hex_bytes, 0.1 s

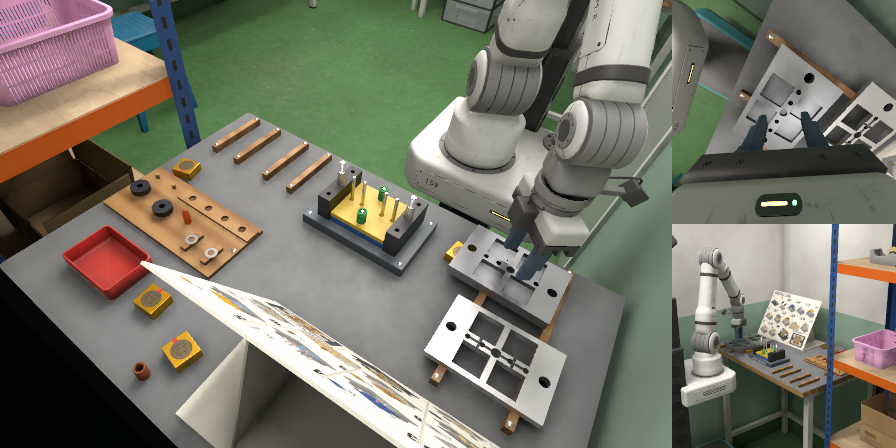R 301 478 383, -1 100 1, 3 1 -100, 48. Camera 545, 4 74 67, 100 -6 0

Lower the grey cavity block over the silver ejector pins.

7FF7FB80F80080080090B
